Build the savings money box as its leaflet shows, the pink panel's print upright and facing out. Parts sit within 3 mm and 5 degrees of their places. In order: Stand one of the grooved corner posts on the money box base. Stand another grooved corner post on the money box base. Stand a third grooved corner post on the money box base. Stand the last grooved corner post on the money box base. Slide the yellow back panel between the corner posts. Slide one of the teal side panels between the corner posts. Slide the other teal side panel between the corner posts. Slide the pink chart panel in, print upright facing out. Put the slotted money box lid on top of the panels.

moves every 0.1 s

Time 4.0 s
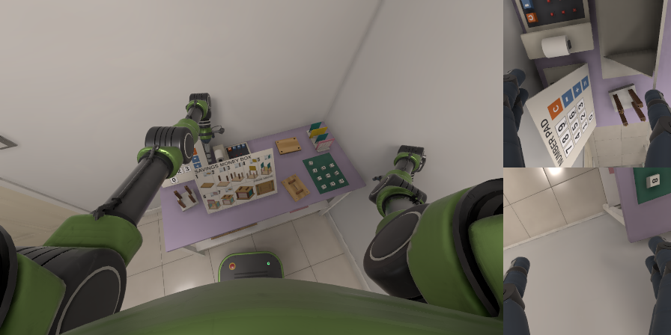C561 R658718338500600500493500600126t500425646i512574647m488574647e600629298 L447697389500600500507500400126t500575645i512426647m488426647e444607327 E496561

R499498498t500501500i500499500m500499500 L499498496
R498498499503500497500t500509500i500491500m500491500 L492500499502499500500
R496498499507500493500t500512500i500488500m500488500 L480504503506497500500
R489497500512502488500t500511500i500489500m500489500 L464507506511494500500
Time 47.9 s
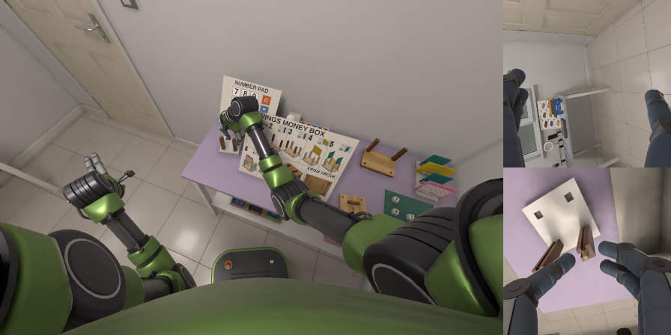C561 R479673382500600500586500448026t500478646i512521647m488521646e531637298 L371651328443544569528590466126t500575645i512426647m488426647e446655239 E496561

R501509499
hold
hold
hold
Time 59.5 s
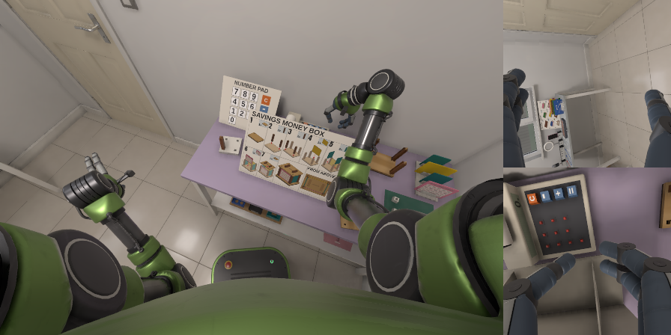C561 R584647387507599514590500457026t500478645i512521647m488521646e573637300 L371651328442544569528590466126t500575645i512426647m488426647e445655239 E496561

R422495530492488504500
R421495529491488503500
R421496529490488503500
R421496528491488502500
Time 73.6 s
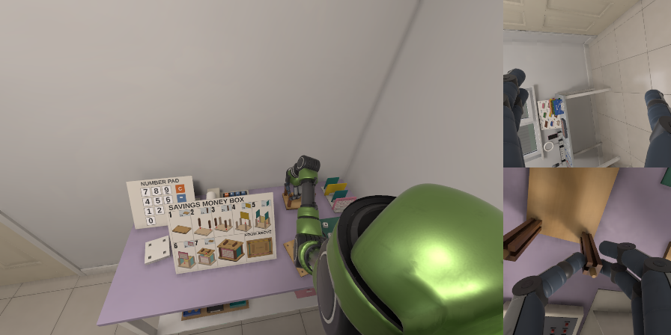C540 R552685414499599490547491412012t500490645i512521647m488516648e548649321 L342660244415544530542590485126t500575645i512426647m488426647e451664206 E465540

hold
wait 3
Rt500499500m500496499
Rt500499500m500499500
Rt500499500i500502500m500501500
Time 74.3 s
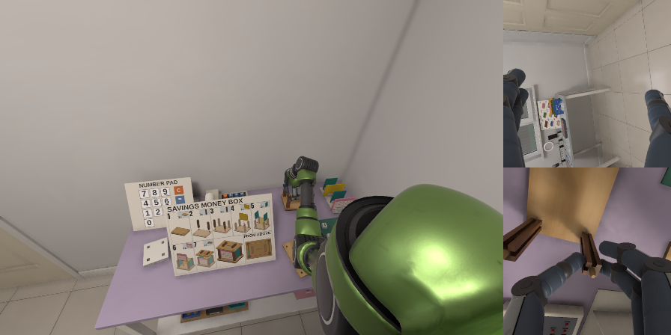C540 R550685414499599490548491413014t500488646i512521647m488516648e547649321 L342660243415544529542590485126t500575645i512426647m488426647e451664206 E465540

Rt500498500i500503500m500503500
Rt500497500i500505500m500504500
Ri500502500
Rt500494500i500499500m500502499
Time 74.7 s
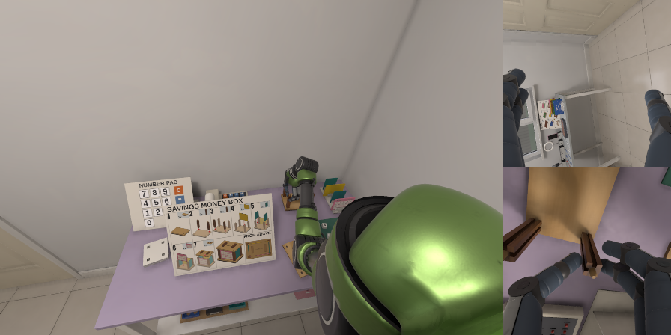C540 R550686414499599490548491413020t500485646i512525647m488519648e547649321 L342660243415544529542590485126t500575645i512426647m488426647e451664205 E465540

Ri500495500m500500499
Ri500494500
Ri500495500m500499499
R500494499
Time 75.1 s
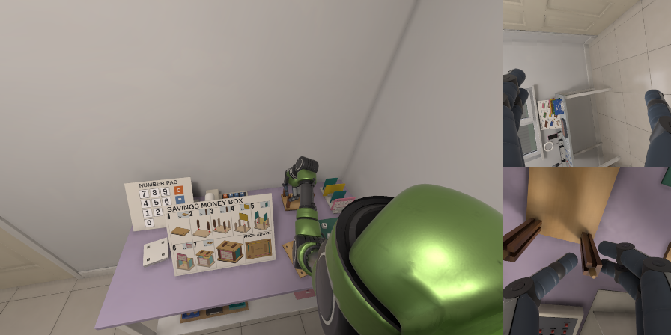C540 R550686414499599490548491413022t500481646i512520647m488519647e547649321 L342660243415544529542590485126t500575645i512426647m488426647e452664205 E465540

R500485499
R503472500500500499500
R507460502500501499500
R518454505501503499500
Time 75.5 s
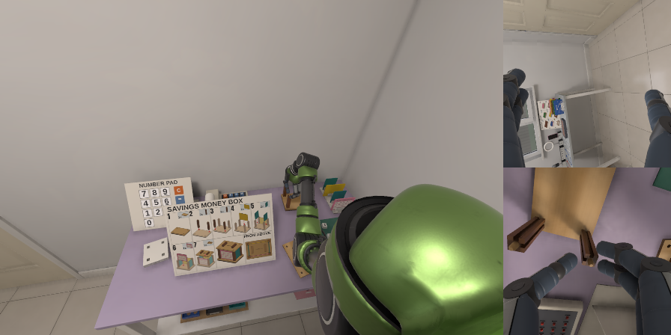C540 R551679414500599490548491413021t500481646i512519647m488519646e547647323 L342660243415544529542590485126t500575645i512426647m488426647e451664205 E465540

R533454509502505499500
R550463513503508498500
R562477517503509498500
R569493519503510497500
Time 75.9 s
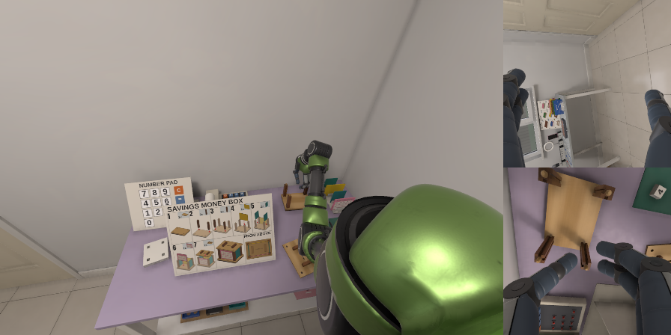C540 R564666419501600492541493409021t500481646i512519647m488519646e553642329 L342660243415544529542590485126t500575645i512426647m488426647e452664205 E465540

R572504520504511497500
R572510520504511497500
R572513520505511497500
R571514520504511496500
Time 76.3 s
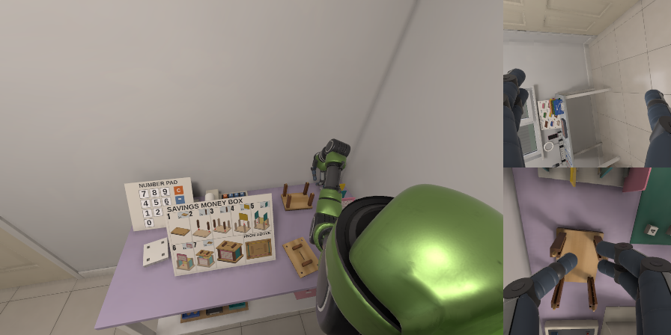C540 R587669426503600496530495405021t500481646i512519647m488519646e562636333 L342660243415544529542590485126t500575645i512426647m488426647e451664205 E465540

R570515519504511496500
R566515518504510496500
R559516516504509496500
R549516513503507496500
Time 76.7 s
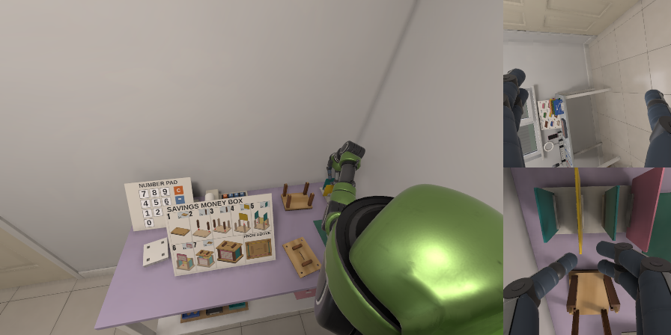C540 R609674432506600499518498402021t500481646i512519647m488519646e572626338 L342660243415544529542590485126t500575645i512426647m488426647e451664205 E465540

R536516509503505497500
R522514505502504498500
R511509502
hold
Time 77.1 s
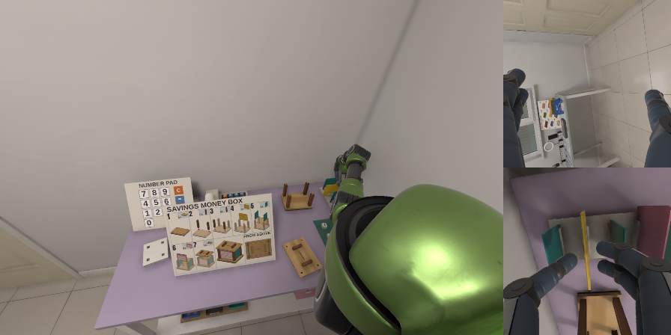C540 R619679435508600500513499401021t500481646i512519647m488519646e576620341 L342660243415544529542590485126t500575645i512426647m488426647e451664205 E465540

hold
hold
hold
R499504500
R499510501
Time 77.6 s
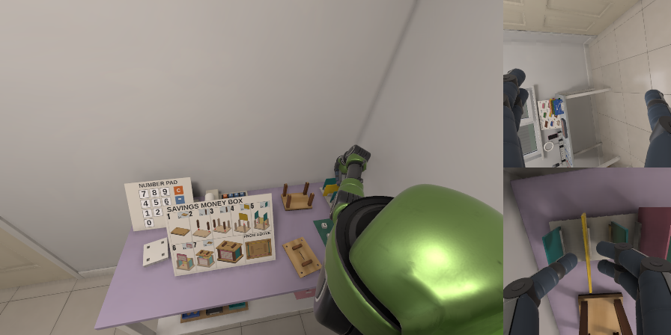C540 R619680435509600501513499401021t500481646i512519647m488519646e576619341 L342660243415544529542590485126t500575645i512426647m488426647e451664205 E465540

R499515501
R499517500501499500500
R499515499
R500512498
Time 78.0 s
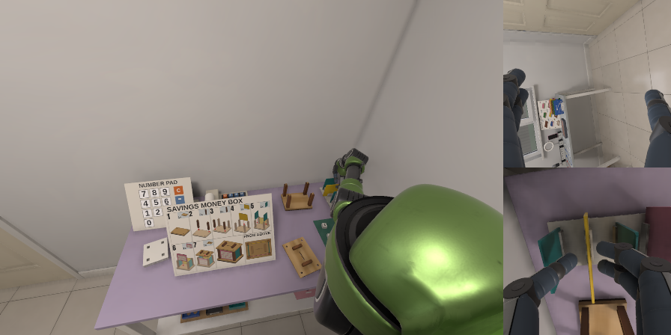C540 R619685436509600501513500401021t500481646i512519647m488519646e577618342 L342660243415544529542590485126t500575645i512426647m488426647e451664205 E465540

R500507498
hold
hold
hold
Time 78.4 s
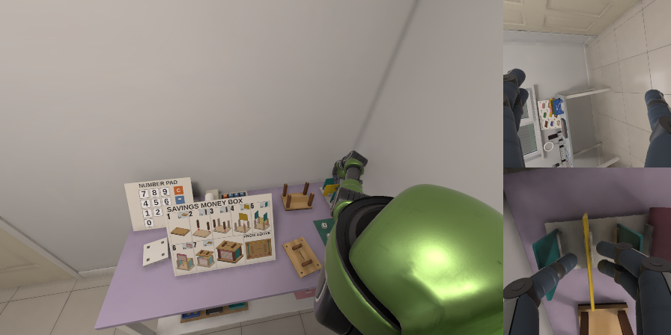C540 R619687436509600501514500401021t500481646i512519647m488519646e577617342 L342660243415544529542590485126t500575645i512426647m488426647e451664205 E465540

hold
Rt500507500i500494500m500495500
hold
Rt500507500i500494500m500494500
Rt500508498i500493498m500494499
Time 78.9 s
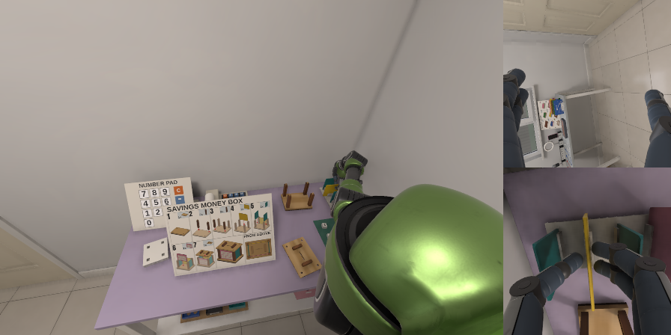C540 R619687436509600501514500401008t500488646i512513647m488513646e577617342 L342660243415544529542590485126t500575645i512426647m488426647e451664205 E465540

Rt500507498i500493498m500493498
Rt500505499i500493498m500493498
Rt500504499i500493498m500494498
Rt500507499m500494499
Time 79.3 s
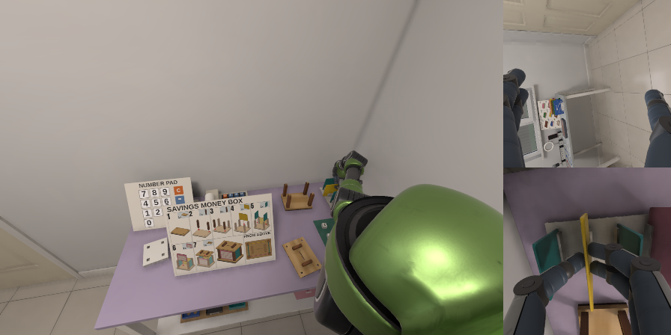C540 R619687436509600501513500401000t500491645i512508646m488509645e577617342 L342660243415544529542590485126t500575645i512426647m488426647e451664205 E465540

Rt500509498i500493498m500494499
Rt500510497i500492497
Rt500511495i500491496m500492497
Rm500491496
hold
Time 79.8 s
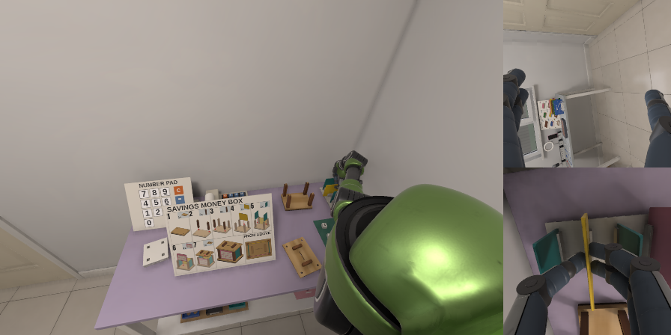C540 R619687436509600501513500401000t500493646i512509646m488509646e577617342 L342660243415544529542590485126t500575645i512426647m488426647e451664205 E465540

hold
R500495499
R500490499
R500484499
R499481498
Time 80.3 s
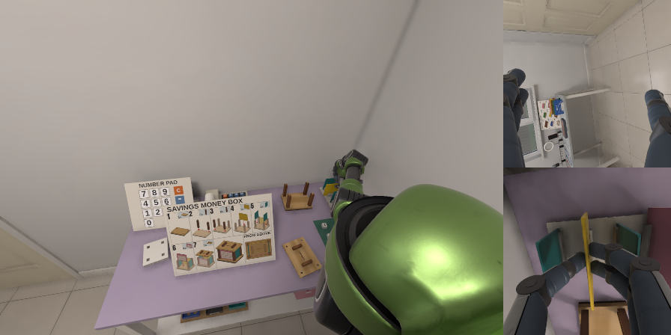C540 R619685436509600501514500401000t500493646i512509646m488509646e577618342 L342660243415544529542590485126t500575645i512426647m488426647e451664205 E465540

R499480498
R499482498
R500487499
hold
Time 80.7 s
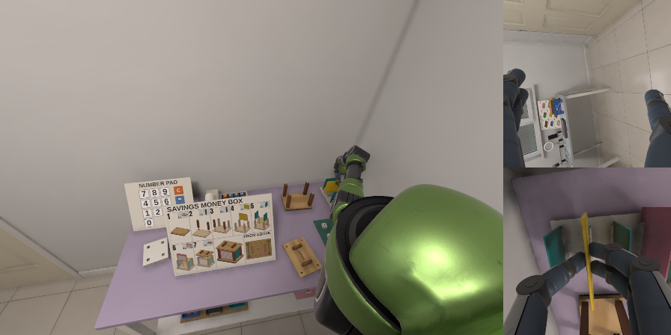C540 R619680436509600501513500401000t500493646i512509646m488509646e576619341 L342660243415544529542590485126t500575645i512426647m488426647e451664205 E465540

hold
hold
R499487498
R497474498
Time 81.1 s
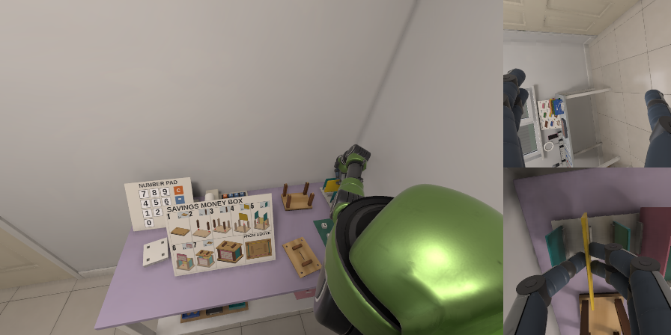C540 R619678436509600501514500401000t500493646i512509646m488509646e576619341 L342660243415544529542590485126t500575645i512426647m488426647e451664205 E465540

R491459499
R482450499
R466447498500501500500
R450451497
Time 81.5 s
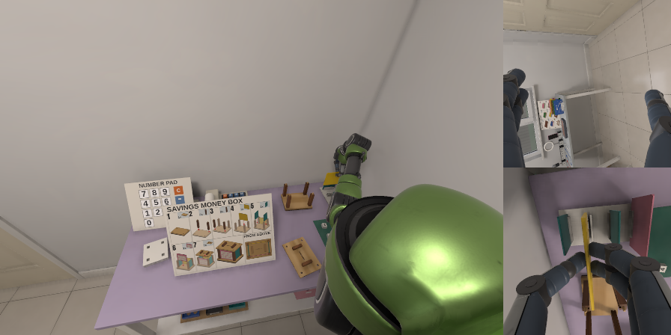C540 R612663436509600502513501401000t500493646i512509646m488509646e574622341 L342660243415544529542590485126t500575645i512426647m488426647e451664205 E465540

R434463497
R425477497499501501500
R421489497499502501500
R421497497
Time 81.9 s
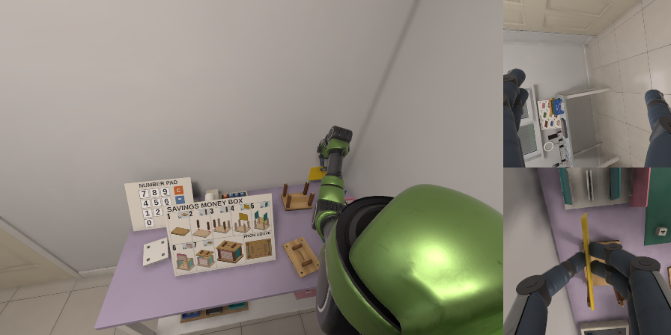C540 R589656435508600501512500401000t500493646i512509646m488509646e563628340 L342660243415544529542590485126t500575645i512426647m488426647e451664205 E465540

R427502496
R435505497500501501500
R450507497
R463509498
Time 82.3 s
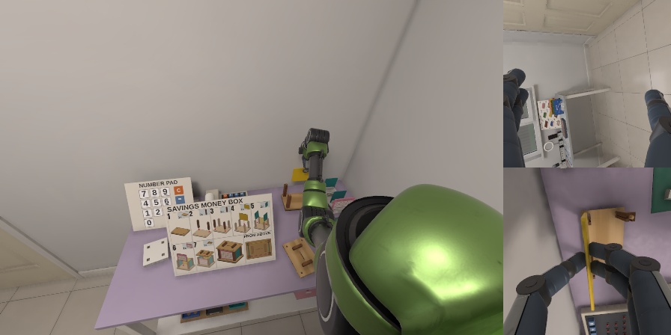C540 R569657435508600501510500401000t500493646i512509646m488509646e553634338 L342660243415544529542590485126t500575645i512426647m488426647e452664205 E465540

R479507498
hold
hold
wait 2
R500501498
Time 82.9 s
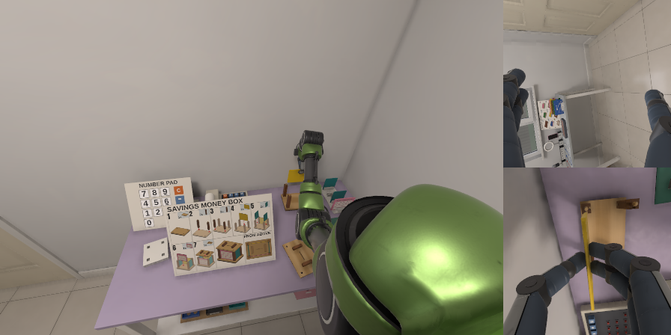C540 R565659435507600501510500401000t500493646i512509646m488509646e550635337 L342660243415544529542590485126t500575645i512426647m488426647e451664205 E465540

R500504498
R500506498501501500500
R500506498
R500504499
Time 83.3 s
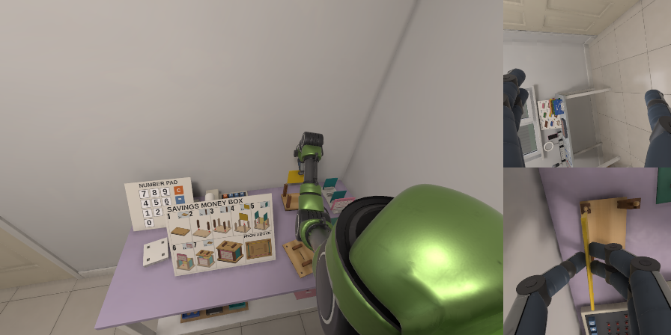C540 R565661434507600501510501400000t500493646i512509646m488509646e550636336 L342660243415544529542590485126t500575645i512426647m488426647e452664205 E465540

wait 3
R500499498
hold
hold
R500499498
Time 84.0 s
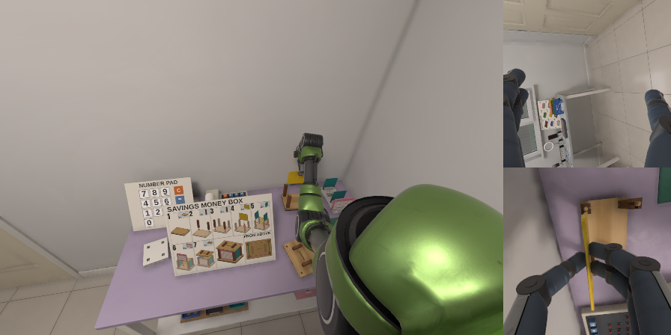C540 R565662434507600502510501400000t500493646i512509646m488509646e550636336 L342660243415544529542590485126t500575645i512426647m488426647e451664205 E465540

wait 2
R500500498
R500501498
R500503499
R500504499
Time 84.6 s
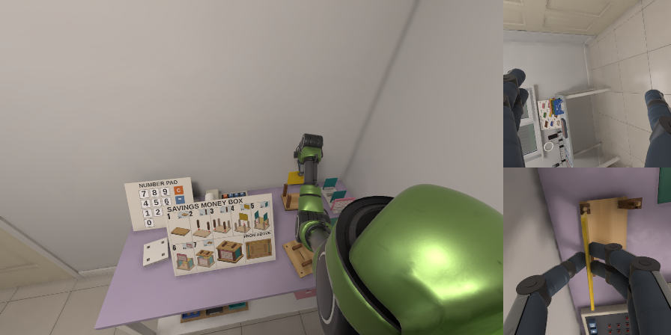C540 R565663434507600502510501400000t500493646i512509646m488509646e550637336 L342660243415544529542590485126t500575645i512426647m488426647e451664205 E465540

R500505499
R500505499
R500504499
R500504499
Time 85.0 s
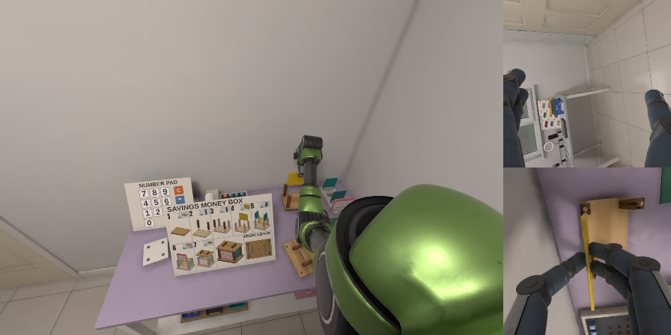C540 R565665434507600501510501400000t500493646i512509646m488509646e550637335 L342660243415544529542590485126t500575645i512426647m488426647e451664205 E465540

R500503498
hold
hold
hold
R500504499
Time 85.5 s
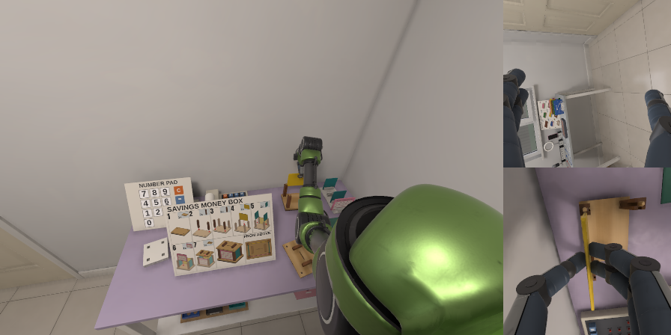C540 R565666434507600502510501400000t500493646i512509646m488509646e550638335 L342660243415544529542590485126t500575645i512426647m488426647e451664205 E465540

R500509499
R500515499
R499519499
R499523498
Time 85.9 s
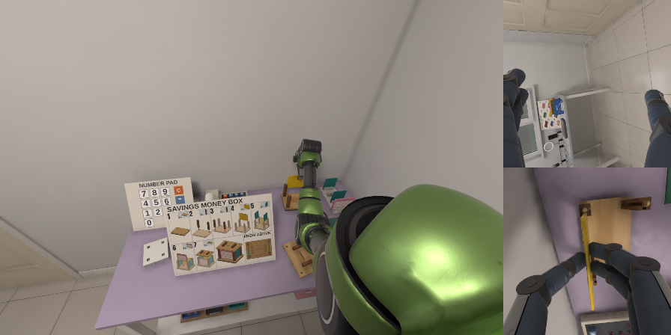C540 R565670434507600501510501400000t500493646i512509646m488509646e550638334 L342660243415544529542590485126t500575645i512426647m488426647e451664205 E465540

R499527498
R500527498
R500525499
R500522499
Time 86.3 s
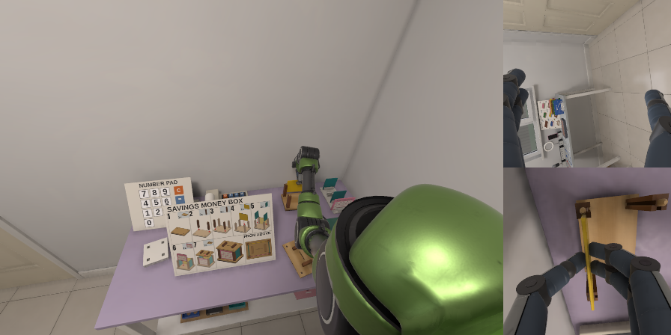C540 R565679434507600501510501400000t500493646i512509646m488509646e549640332 L342660243415544529542590485126t500575645i512426647m488426647e452664205 E465540

R500519499
R500515498
R500511498
hold
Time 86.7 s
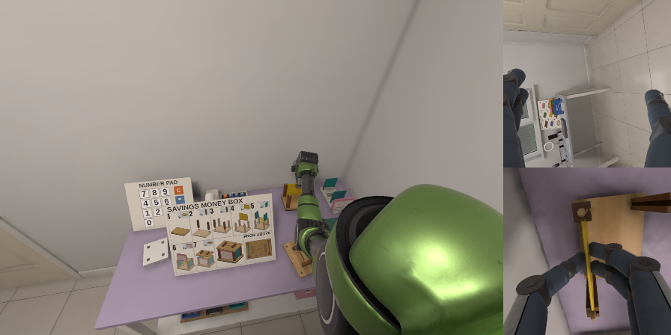C540 R565685434507600501510501400000t500493646i512509646m488509646e549641331 L342660243415544529542590485126t500575645i512426647m488426647e451664205 E465540

R500502499
hold
hold
Rt500501499i500496499m500496499
Ri500499500m500499500
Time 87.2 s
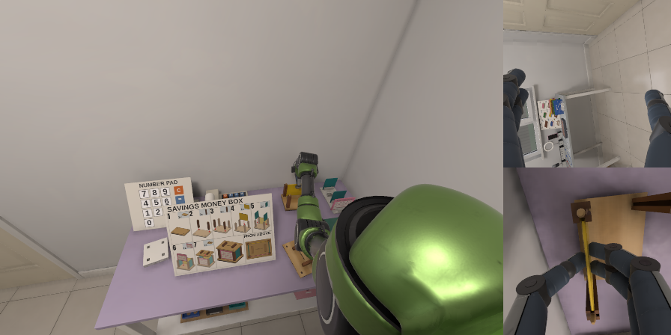C540 R565685434507600502510501400000t500492646i512509646m488509646e549641331 L342660243415544529542590485126t500575645i512426647m488426647e452664206 E465540

Rt500499500i500501500m500501500
R500498499t500499500i500502500m500502500
R500489499t500498500i500504500m500504500
R503478498t500496500i500504500m500504500
R511465497500499501500t500490500i500509500m500508500
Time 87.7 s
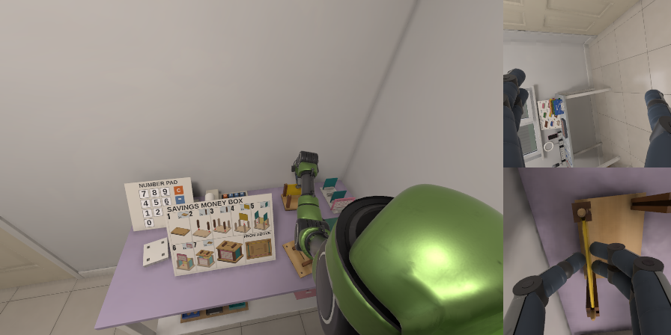C540 R565683434507600502510501400006t500489646i512512646m488512646e549641331 L342660243415544529542590485126t500575645i512426647m488426647e451664205 E465540

R523460494500499503500i500506500m500506500
R542464491499499505500t500494500
R559474487499499507500
R572487485498499508500
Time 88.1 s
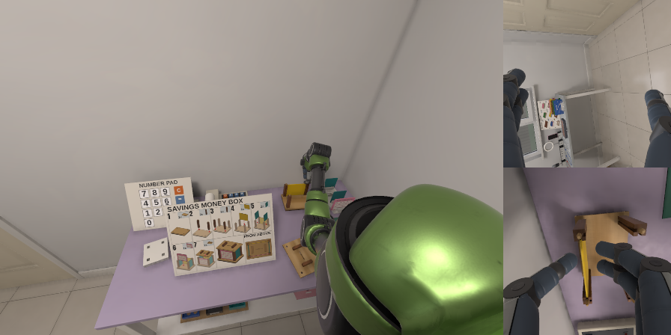C540 R576672432503600501511501401020t500480646i512518646m488518646e556638333 L342660243415544529542590485126t500575645i512426647m488426647e452664205 E465540

R576499484498499508500
R577506484499498508500
R574511483499498508500
R568512484499499508500
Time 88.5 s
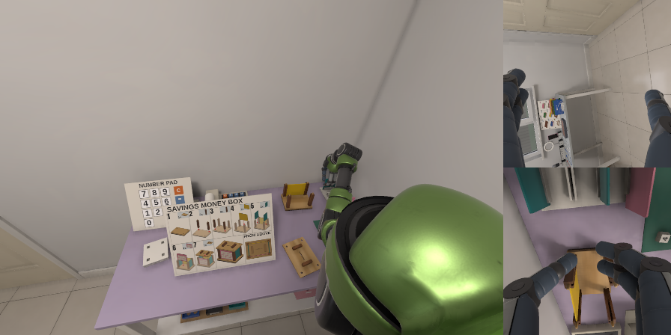C540 R600673427494600499512500401021t500480646i512518646m488518646e569633333 L342660243415544529542590485126t500575645i512426647m488426647e451664205 E465540

R559513486499499507500
R545514489
R531514492500500503500
R517510495
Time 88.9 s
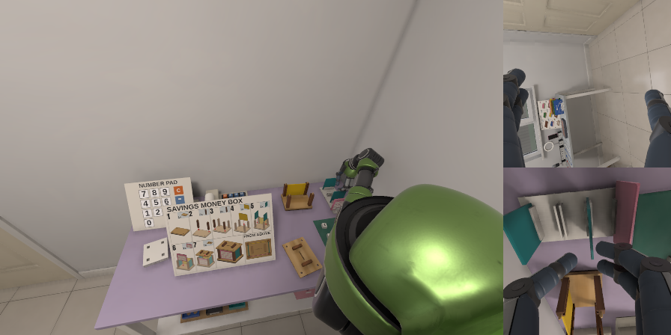C540 R616678424487599498513499401021t500480646i512518646m488518646e580625334 L342660243415544529542590485126t500575645i512426647m488426647e451664205 E465540

R507504497500500501500
R502501498
hold
hold
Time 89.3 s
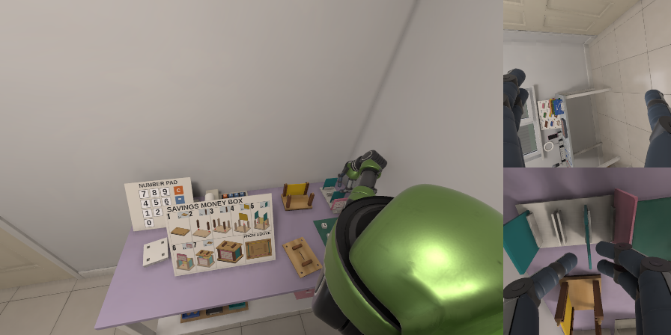C540 R619680423486599497513499401021t500480646i512518646m488518646e581624335 L342660243415544529542590485126t500575645i512426647m488426647e451664205 E465540

hold
R500504499
R500510498
R499515498
R499517498
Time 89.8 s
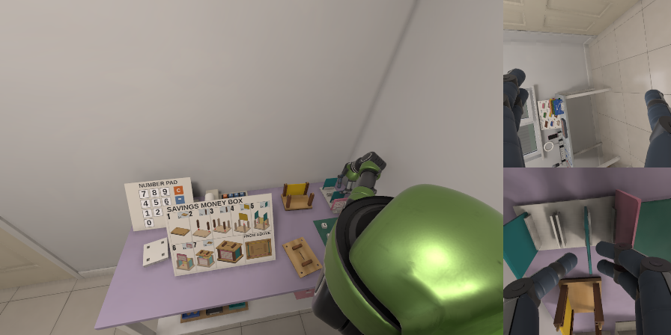C540 R619682423486599497513499401021t500480646i512518646m488518646e582623335 L342660243415544529542590485126t500575645i512426647m488426647e451664205 E465540

R499515499501500500500
R500512499
R500507499
hold
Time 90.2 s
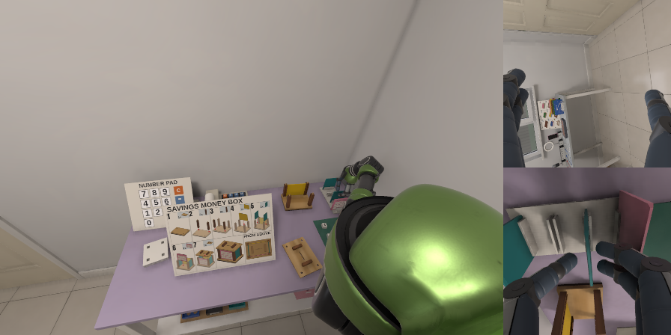C540 R618687423486599498513500401021t500480646i512518646m488518646e582623335 L342660243415544529542590485126t500575645i512426647m488426647e451664205 E465540

hold
hold
Rt500506501i500496501m500496501
Rt500507500i500495500m500494500
Rt500508499i500494499m500494499
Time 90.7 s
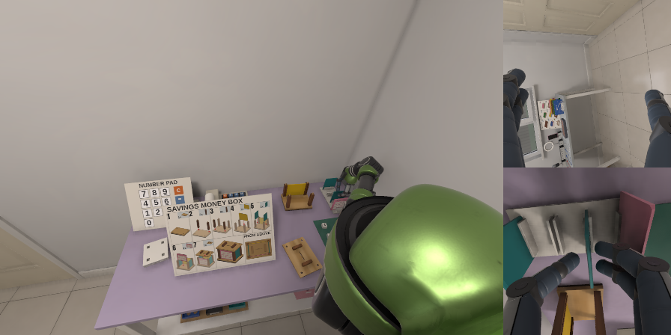C540 R619687423486599498513500401014t500484646i512516647m488516647e582623335 L342660243415544529542590485126t500575645i512426647m488426647e451664205 E465540

Rt500509498i500493499m500493498
Rt500507498i500493498m500493498
Rt500505499i500494499m500493499
Rt500504499i500493498m500494499
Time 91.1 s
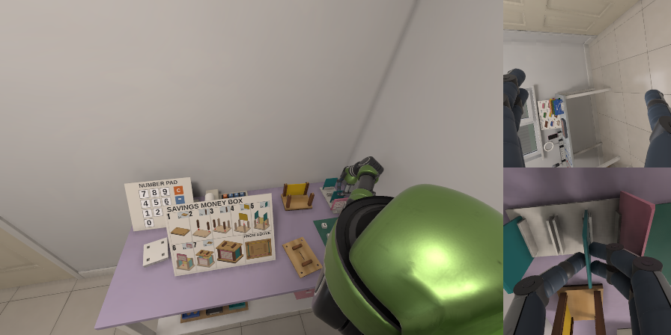C540 R619687423486599498513500401001t500491645i512510646m488509646e582623335 L342660243415544529542590485126t500575645i512426647m488426647e451664205 E465540

Rt500506498i500493498m500493498
Rt500509497i500492497m500492497
Rt500511496i500492497m500491496
Rt500511495i500491496
Rt500513494
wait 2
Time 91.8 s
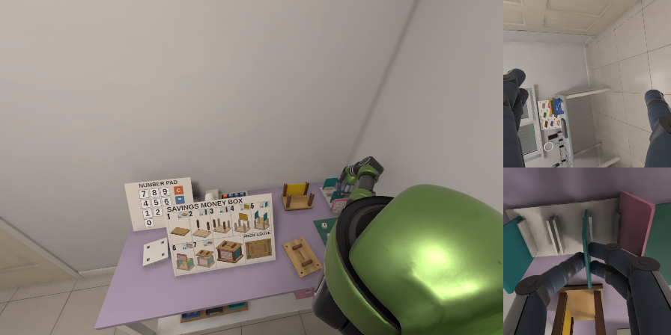C540 R619687423486599498513500401000t500492645i512508646m488508646e582623335 L342660243415544529542590485126t500575645i512426647m488426647e451664205 E465540

R500494498
R500489498
R500484498
R500481499
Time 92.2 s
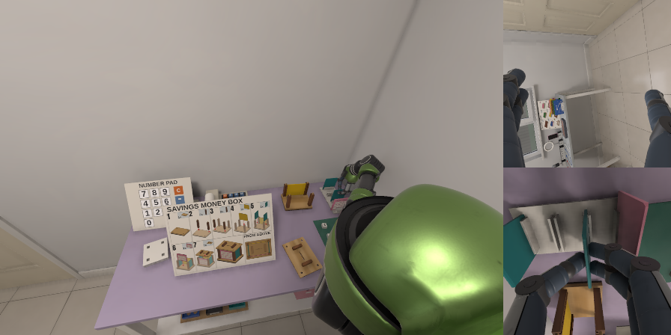C540 R619685423486599498513500401000t500492645i512508646m488508646e581624334 L342660243415544529542590485126t500575645i512426647m488426647e451664205 E465540

R499481499
R499482499
hold
hold
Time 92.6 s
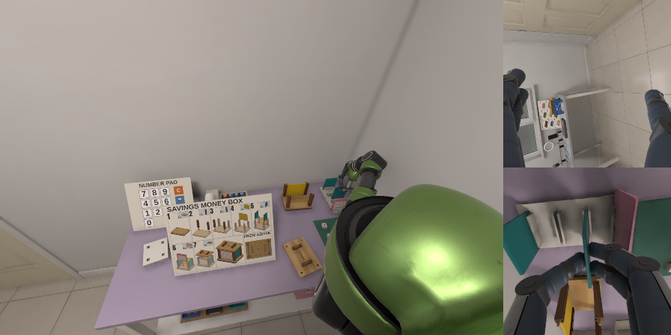C540 R618680423486599498513500401000t500492645i512508646m488508646e581624334 L342660243415544529542590485126t500575645i512426647m488426647e451664205 E465540

R500497499
hold
hold
R499490498505500496500
R498481497511499492500
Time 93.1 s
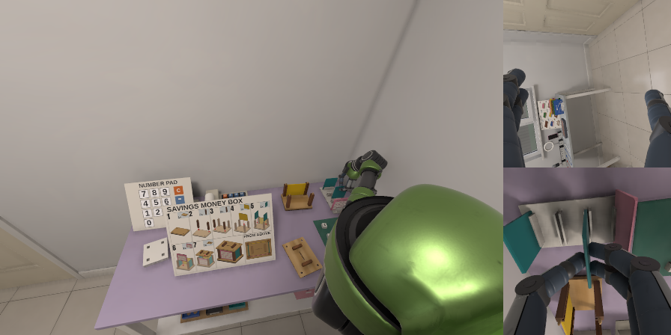C540 R619678423488599500513502401000t500492645i512508646m488508646e581625334 L342660243415544529542590485126t500575645i512426647m488426647e451664205 E465540

R496468495519496487500
R493458493525491482500
R487454490525482478500
R482457488522472474500
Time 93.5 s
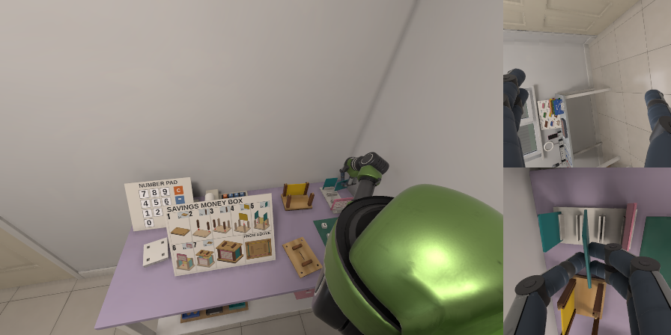C540 R617666422506597525528523407000t500492645i512508646m488508646e574639323 L342660243415544529542590485126t500575645i512426647m488426647e451664205 E465540

R477469486515463472500
R474482485509458470500
R472492485505456467500
R471496484503457465500
